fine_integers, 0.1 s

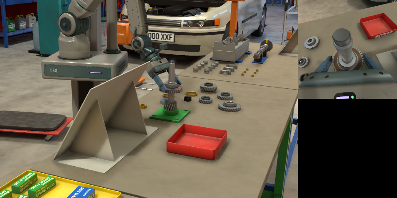R 297 491 930, 31 63 -72, 90 -44 0, 98. Base. Camera 2010 658 1420, -94 -14 -30, -15 99 1
29737,49122,93024,-22002,-13700,-8918,9791,0,0,0

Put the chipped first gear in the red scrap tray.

29665,49018,98969,-21916,-13592,-8967,8498,5,2,-2
